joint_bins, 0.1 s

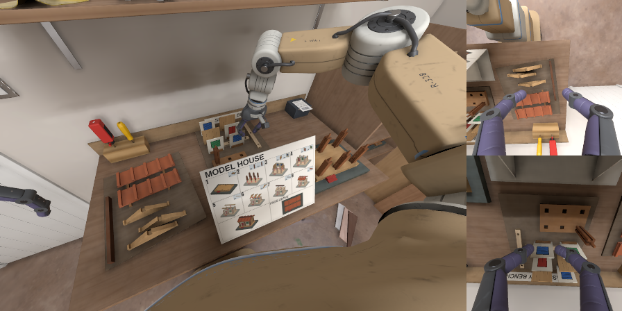R joints 106 25 -114 78 -69 8 53, 512 -262 217, 19 0 -98, 0 100 -1, 34, tips 0 -25 146, 0 25 147. L joints 148 42 -122 124 -75 38 76, 308 295 366, 0 0 -100, -1 100 0, 60, tips 0 38 146, 0 -38 147. Torso joints 629. Base. Head -21 50. Camera 88 -28 644, 60 -23 -77, -36 -93 0

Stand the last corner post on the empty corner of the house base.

123 114 129 116 129 127 130 67 128 128 128 128 128 128 128 128 128 128 128 128 128 122 128 128 128 128 128 128 128 128 128 128 128 128
